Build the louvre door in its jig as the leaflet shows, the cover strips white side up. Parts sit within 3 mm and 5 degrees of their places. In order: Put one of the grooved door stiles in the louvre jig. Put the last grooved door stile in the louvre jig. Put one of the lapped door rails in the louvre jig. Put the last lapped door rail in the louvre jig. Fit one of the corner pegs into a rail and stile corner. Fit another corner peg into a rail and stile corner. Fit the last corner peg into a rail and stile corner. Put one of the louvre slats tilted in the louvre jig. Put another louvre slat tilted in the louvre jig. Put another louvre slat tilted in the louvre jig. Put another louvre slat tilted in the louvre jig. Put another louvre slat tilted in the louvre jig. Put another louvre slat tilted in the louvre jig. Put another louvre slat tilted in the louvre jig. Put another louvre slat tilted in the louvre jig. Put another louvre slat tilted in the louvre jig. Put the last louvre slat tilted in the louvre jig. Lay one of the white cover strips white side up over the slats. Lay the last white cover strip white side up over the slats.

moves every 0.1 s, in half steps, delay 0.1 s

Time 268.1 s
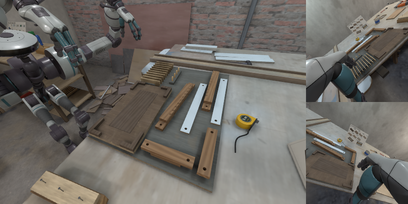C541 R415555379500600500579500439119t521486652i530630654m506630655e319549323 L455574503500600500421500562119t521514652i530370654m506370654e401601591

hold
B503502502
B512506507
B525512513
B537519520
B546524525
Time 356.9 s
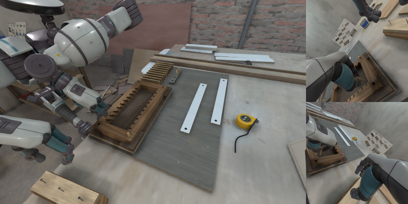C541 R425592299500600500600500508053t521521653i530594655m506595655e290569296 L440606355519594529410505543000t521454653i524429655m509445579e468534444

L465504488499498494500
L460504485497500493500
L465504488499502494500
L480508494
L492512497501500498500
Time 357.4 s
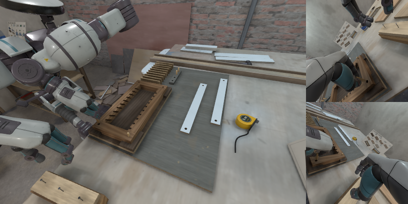C541 R424592299500600500600500508053t521521653i530594655m506595655e290569296 L431608352523593528410510543000t521454653i524429655m509445579e464534436

L500512500
L500512500
L500518500
L500522500
L500526500e508530496
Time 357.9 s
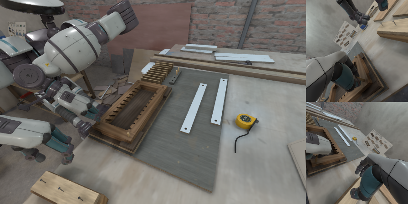C541 R425592299500600500600500508053t521521653i530594655m506595655e290569296 L431612352523593528410510543000t521454653i524429655m509445579e464537435

L500526500e513550494
L500518500e511538498
L500506500
hold
hold
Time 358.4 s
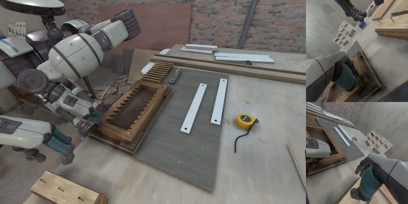C541 R425592299500600500600500508053t521521653i530594655m506595655e290569296 L431616352523593528410510543000t521454653i524429655m509445579e465543434

hold
hold
Lt501494498i501506498
Lt501500500i500501500
Lt500501500i500499500
hold
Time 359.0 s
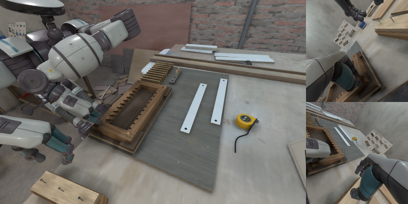C541 R425592299500600500600500508053t521521653i530594655m506595655e290569296 L431616352523593528410510543000t521455653i524428655m509445579e465543434

Lt500501500i500499500
Lt500501500
Lt500506500i499495500m500500501
Lt500508500i499494499m500501506
Lt500508500m500501505
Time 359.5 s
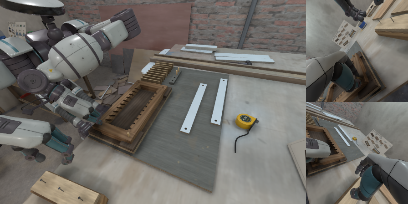C541 R425592299500600500600500508053t521521653i530594655m506595655e290569296 L431616352523593528410510543003t521458653i524424655m509445580e465543434

Lt500503500i500498500m500503506
L498484499m500502505
L496458495m500501505
L514452512t500499500
L544472549m500499502e533474558
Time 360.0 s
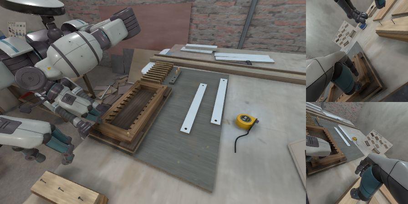C541 R425592299500600500600500508053t521521653i530594655m506595655e290569296 L431610351523593528410510543008t521463653i524421655m509448589e466540436

L570494576m500499502e542450588
L577502586499500502500e541454597
L576504584m500499502e546480600
L575506582e546494603
L577504583e541498604
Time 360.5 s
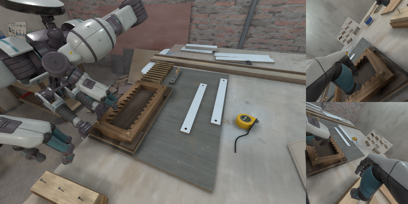C541 R425592299500600500600500508053t521521653i530594655m506595655e290569296 L449609372523593527410510543008t521462653i524421655m509446592e478532462

L576506584502500501500e537504607
L577504583e534506612
L575504582501500503500e527506614
L574504583e520506614
L576506584502498501500e515512614
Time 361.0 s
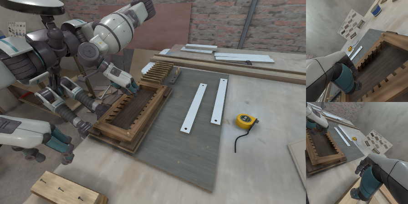C541 R425592299500600500600500508053t521521653i530594655m506595655e290569296 L470610394522594527410508543008t521462653i524421655m509446593e486534493

L577506583e510512615
L575506582502500501500e505520614
L575504582e504532620
L576506584e496532618
L576504584e486522614
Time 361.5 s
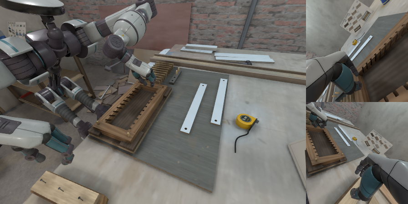C541 R425592299500600500600500508053t521521653i530594655m506595655e290569296 L492612419521594528410507543008t521462653i524421655m509446593e487540525

L576504584500500500500e480522612
L574504583e476524604
L575506582502500501500e473520598
L577506583e469520593
L577504583e467526589
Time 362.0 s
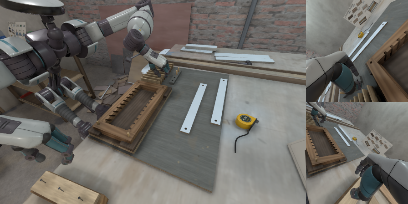C541 R425592299500600500600500508053t521521653i530594655m506595655e290569296 L512613442520594529410506543008t521462653i524421655m509446593e480546552

L574504583e465528585
L571506581499500502500e464524575
L563504571e468520563
L548502554e477516542
L531502533e485508526
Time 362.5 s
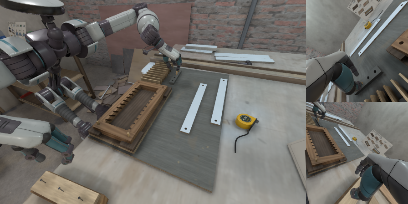C541 R425592299500600500600500508053t521521653i530594655m506595655e290569296 L529615461519594529410505543008t521462653i524421655m509446593e472552570

Le494502508
hold
hold
hold
hold
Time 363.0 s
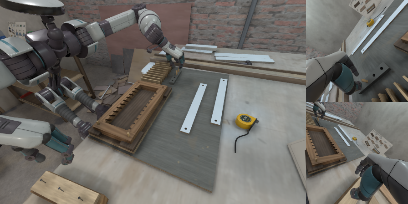C541 R425592299500600500600500508053t521521653i530594655m506595655e290569296 L531615463519594528410505543008t521462653i524421655m509446593e471552571

L500516500
L501534498501500498500
L501538498
L500530500
L499516502
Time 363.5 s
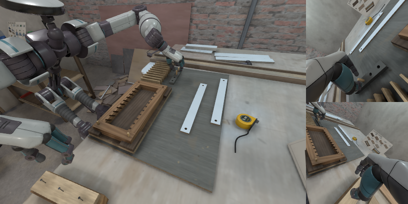C541 R425592299500600500600500508053t521521653i530594655m506595655e290569296 L532621463520594529410506543008t521462653i524421655m509446593e472555571

hold
hold
Li500501500
Lt500496500i500504500
hold
Li500504500
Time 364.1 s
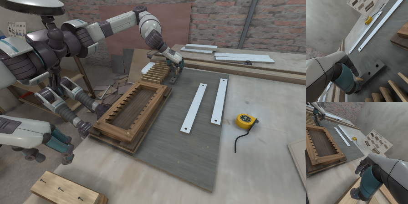C541 R425592299500600500600500508053t521521653i530594655m506595655e290569296 L531622463520594529410506543004t521460653i524424655m509446593e472555571

Lt500497500i500504500
Lt500497500i500504500
Lt500497500i501505500
Lt500497500i501505500
Lt500499499i500502499
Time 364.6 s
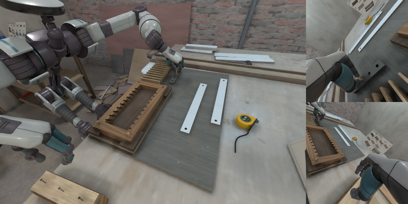C541 R425592299500600500600500508053t521521653i530594655m506595655e290569296 L531622463520594529410506543000t521457653i524429655m509446593e472555571

Lt501493498i501506497m500500498
Lt502488496i502511495m500501496
Lt501487496i502512496
Lm500500496
Lm500500496
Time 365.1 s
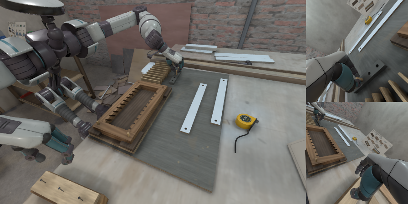C541 R425592299500600500600500508053t521521653i530594655m506595655e290569296 L531622463520594529410506543000t521455652i525430654m509447588e472555571

Li502512496m500500496
Lm500500496
hold
L500496500m500500496
L500478500
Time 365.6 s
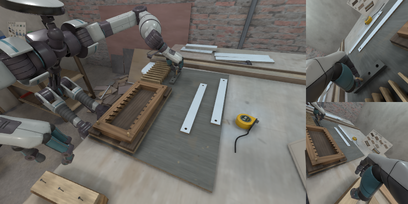C541 R425592299500600500600500508053t521521653i530594655m506595655e290569296 L531622463520594529410506543000t521455652i525430654m509446582e472555571

L497462493e498480499
L484462470t502488497m500499498e510476478
L470472444e523472455
L457480423500498500500e533472433
L451478407m500499499e537470419
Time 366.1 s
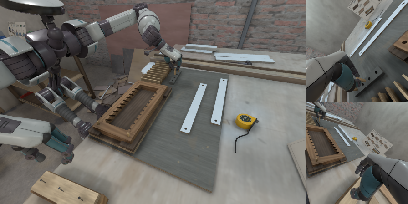C541 R425592299500600500600500508053t521521653i530594655m506595655e290569296 L526614453520594528410506543000t521455653i525430655m509445579e476549563

L446478404e537468409
L447478407e532468409
L450476409e528470408
L451482414e524478410
L460484430e516478426
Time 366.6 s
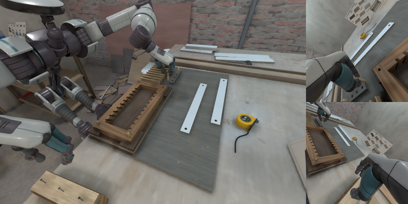C541 R424592299500600500600500508053t521521653i530594655m506595655e290569296 L512608428520594529410506543000t521455653i525430655m509444578e484542538

L473488451
L488492475
hold
L500500500499502502500
hold
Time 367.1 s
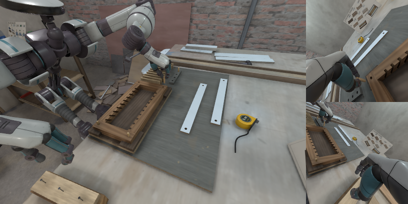C541 R425592299500600500600500508053t521521653i530594655m506595655e290569296 L508606421520594529410506543000t521455653i525430655m509444578e486540531

hold
hold
hold
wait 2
L491504484499500497500
L482506469497500493500
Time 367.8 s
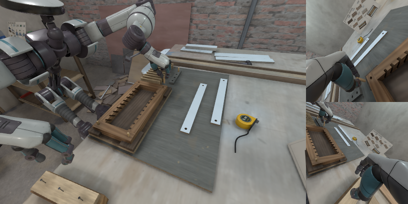C541 R425592299500600500600500508053t521521653i530594655m506595655e290569296 L508606421520594528410506543000t521455653i525430655m509444578e486540530

L484510470497500493500
L491512484
L498512496
L502512501
L502518501e501502496
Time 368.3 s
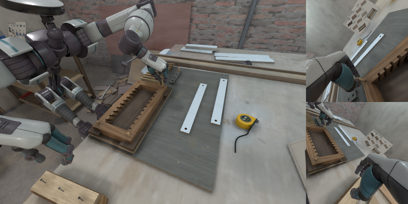C541 R425592299500600500600500508053t521521653i530594655m506595655e290569296 L506609416523593527410510543000t521455653i525430655m509444578e487541525

L500522500
L498528499
L500530500
L502520501
hold
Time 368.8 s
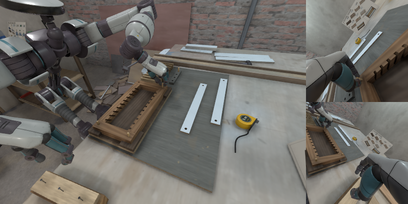C541 R425592299500600500600500508053t521521653i530594655m506595655e290569296 L506616416523593527410510543000t521455653i525430655m509444578e488544524

Lt503488496
hold
hold
Lt501494498i501506498
Lt499500500i500501500
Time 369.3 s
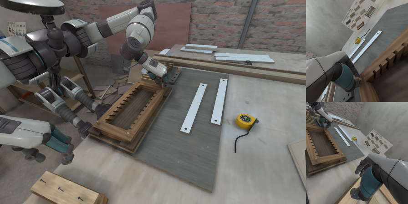C541 R425592299500600500600500508053t521521653i530594655m506595655e290569296 L506616416523593527410510543000t522455653i525430655m509444578e488544525

Lt500501500i500499500
Lt500501500
Lt500501500i500500499
Lt500501500i500499500
Lt500505500i499495500m500500501
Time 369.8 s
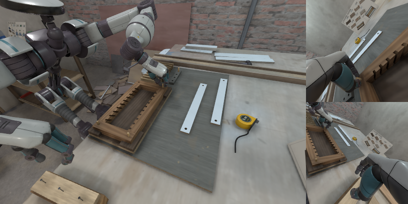C541 R425592299500600500600500508053t521521653i530594655m506595655e290569296 L506616416523593527410510543000t521457653i524428655m509444578e488544525

Lt501507500i499493500m500500502
Lt501508500i499495500m500501509
Lt501506501m500501506
L497486498t501505501m500503506
L493458496m500502505e493474493
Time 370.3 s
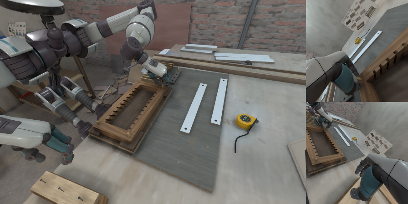C541 R425592299500600500600500508053t521521653i530594655m506595655e290569296 L506616416523593527410509543010t521464653i523422655m509446586e488543524

L506452516t500499500
L530476559t499497500
L550502591502498501500t499496500m499499502e482516599
L556512603501498503500e474516603
L554512599501500503500t500499500m500499502e470522605
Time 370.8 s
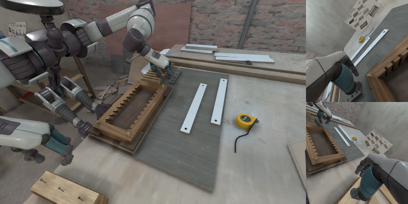C541 R425592299500600500600500508053t521521653i530594655m506595655e290569296 L512609429523593528410509543008t521463653i523421655m509447591e483543542

L552512598m500499502e467526600
L554510596502500501500e464530596
L555510597e460528591
L555512597501500503500e458524585
L552512595e457526579
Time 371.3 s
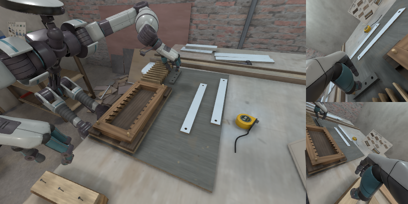C541 R425592299500600500600500508053t521521653i530594655m506595655e290569296 L527613456521594528410507543008t521462653i523421655m508446593e473550568

L544510582e462526564
L534508564502500501500e471520548
L522504539e482510527
L509502516
hold
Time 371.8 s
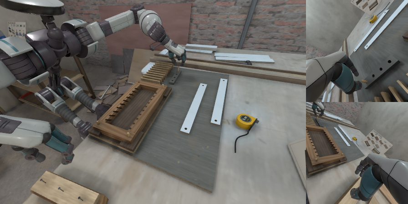C541 R425592299500600500600500508053t521521653i530594655m506595655e290569296 L536615473519594529410505543008t521462653i523421655m508446593e467554578

hold
hold
hold
L500518500
L500536500498500499500
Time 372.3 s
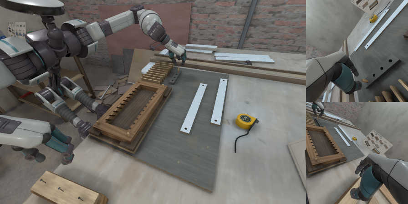C541 R425592299500600500600500508053t521521653i530594655m506595655e290569296 L536616473520594529410506543008t521462653i523421655m508446593e467555578

L500540500
L500530500
L498516499
hold
hold
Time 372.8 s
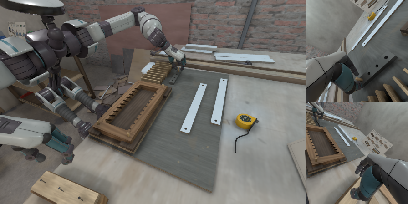C541 R425592299500600500600500508053t521521653i530594655m506595655e290569296 L536622473520594528410506543008t521462653i523421655m508446593e467557578

Lt500498500i500501500
Lt500495500i500504500
Lt500495500
Lt500495500i501505500
Lt500495500i501505500
Lt500496500i501505500
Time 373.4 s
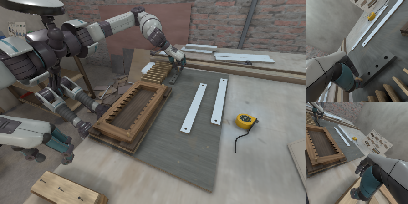C541 R425592299500600500600500508053t521521653i530594655m506595655e290569296 L536622473520594528410506543000t521456653i524426655m508446593e467557578

Lt500500499i500503500
Lt500495498i500505498m500500499
Lt501490497i501509497m500500496
Lt501485495i502512495
Lt502486496m500500496
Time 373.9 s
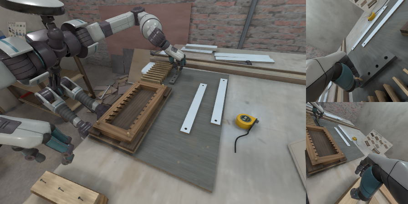C541 R425592299500600500600500508053t521521653i530594655m506595655e290569296 L536622473520594528410506543000t521454653i524429655m508446590e467557578

Li502513496m500500496
Lm500500496
Lm500500496
hold
L500496500i502513495m500500496
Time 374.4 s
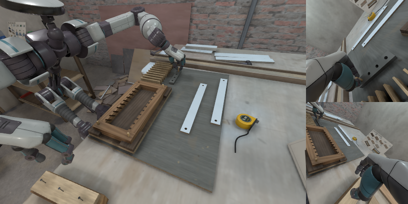C541 R425592299500600500600500508053t521521653i530594655m506595655e290569296 L536622473520594528410506543000t521454653i524429655m508446584e467557578

L502480501
L500460500m500500496e496484502
L496444499e494474501
L487438494m500499498
L458458477
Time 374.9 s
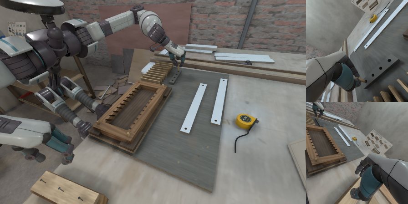C541 R425592299500600500600500508053t521521653i530594655m506595655e290569296 L535613473520594528410506543000t521454653i524430655m509446579e466553579

L429478459
L412490451
L408494450502498501500e524496468
L408496450
L408500450
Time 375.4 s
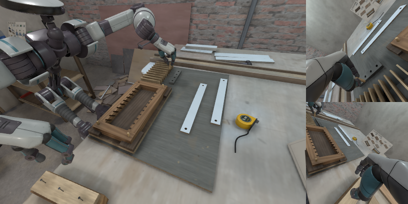C541 R424592299500600500600500508053t521521653i530594655m506595655e290569296 L512608460520594528410507543000t521454653i524430655m509445579e471551571

L409498449
L406496449e531474439
L406496449e531468432
L409496449e532470423
L412498451e531474417
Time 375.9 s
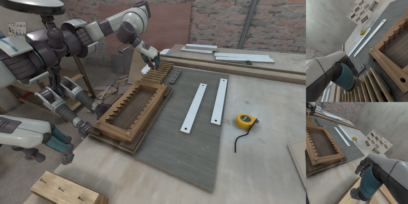C541 R424592299500600500600500508053t521521653i530594655m506595655e290569296 L490607448520594528410507543000t521454653i524430655m509445579e479545555

L417498454e527470420
L432500464e516460429
L453498473e510466446
L476498486
hold
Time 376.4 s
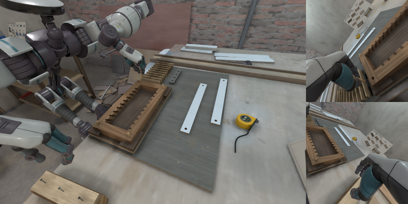C541 R424592299500600500600500508053t521521653i530594655m506595655e290569296 L472606438520594529410506543000t521454653i524430655m509445579e483538538

hold
hold
hold
hold
hold
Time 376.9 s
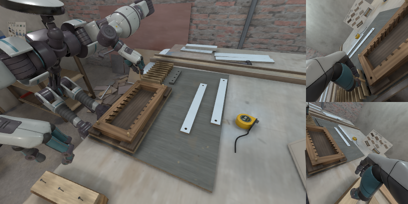C541 R425592299500600500600500508053t521521653i530594655m506595655e290569296 L472606438520594529410506542000t521454653i524430655m509445579e483538538

hold
hold
L489504483498502496500
L481508468496502492500
L483512472497500493500
L489512483498500496500
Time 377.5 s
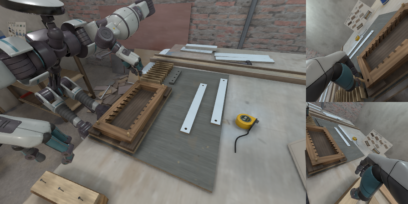C541 R424592299500600500600500508053t521521653i530594655m506595655e290569296 L470608434523593527410510543000t521454653i524430655m509445579e485538531

L497514493
L500514500
L500518500e502504494
L500522500e502506494
L500526500e503512492
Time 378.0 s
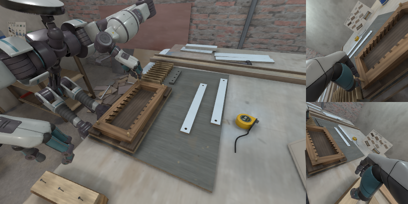C541 R425592299500600500600500508053t521521653i530594655m506595655e290569296 L469613433524593526410511543000t521454653i524430655m509445579e486539529

L500530500e504514491
L500520500e503510495
hold
hold
hold
Lt502494498i501506498
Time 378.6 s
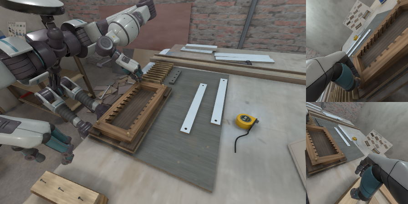C541 R424592299500600500600500508053t521521653i530594655m506595655e290569296 L469616433524594526410511543000t520454653i524429655m509445579e487541528

Lt500501500i500501500
Li500499500
Lt500501500
Lt500501500
Lt501502500i500499499
